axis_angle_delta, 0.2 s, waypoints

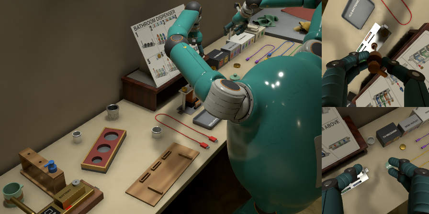R 559 -374 303, 55 -14 -82, -23 -97 0, 50, tips 0 -34 146, 12 33 147, -12 33 147. L 532 -80 243, -4 1 -100, 66 75 -2, 22, tips 0 20 145, 12 -19 146, -12 -20 147. Base. Camera -563 976 969, 66 -53 -54, -62 -78 0

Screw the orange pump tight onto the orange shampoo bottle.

right position: 0.0 0.1 0.0; gripper: 5.0; thumb: 0.0 0.0 0.0; index: 0.0 0.0 0.0; middle: 0.0 0.0 0.0
left position: 0.1 0.0 -0.7; rotation: -0.41 0.38 -0.83 0.4; gripper: 0.7; thumb: 0.0 -0.7 -0.2; index: 0.0 0.6 -0.2; middle: 0.0 0.6 -0.2
base: 0.0 0.0 0.0
